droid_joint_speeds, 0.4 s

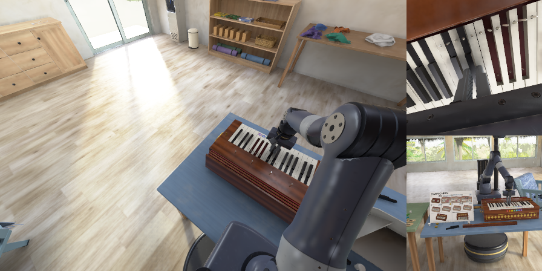R joints -19 46 76 0 58 18, 539 169 154, -1 0 -100, -1 100 0, 9. Torso joints 495. Base. Camera 2 200 775, 50 38 -78, 61 -79 0

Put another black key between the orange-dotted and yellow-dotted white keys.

[0.00, 0.03, 0.00, 0.00, -0.03, 0.00, 1.00, 0.000, 0.000, 0.000, 0.000]
